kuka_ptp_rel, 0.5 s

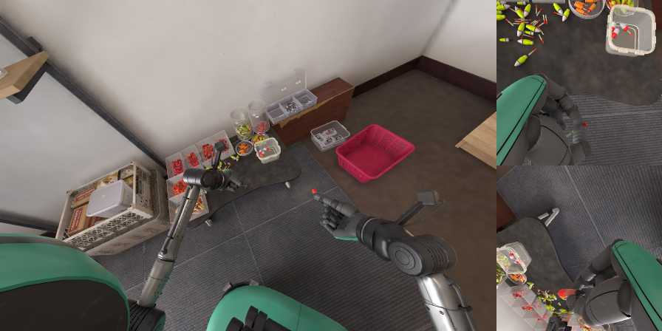R joints 15 11 -23 122 28 -66 134, 496 25 243, 41 90 -15, 6 -19 -98, 0, tips 15 38 124, 16 57 125, 6 45 63, -10 42 56, -22 41 51. L joints 12 13 11 115 26 -74 71, 517 260 163, 20 -70 -69, -45 -69 57, 0, tips 18 -38 106, 19 -52 108, 7 -45 63, -10 -43 56, -22 -42 51. Torso joints 8. Camera 295 40 711, 43 38 -82, 37 -90 -22

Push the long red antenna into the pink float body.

R: PTP_REL {A1 0.08, A2 -0.02, A3 0.01, A4 0.17, A5 -0.04, A6 -0.16, A7 0.08}
R: GRIP(0.1)
R: SET_thumb({thumb_x 0.3, thumb_y -1.1, thumb_z 0.8})
L: PTP_REL {A1 0.98, A2 -0.81, A3 -4.00, A4 4.77, A5 0.16, A6 -4.01, A7 22.49}
L: GRIP(0.6)
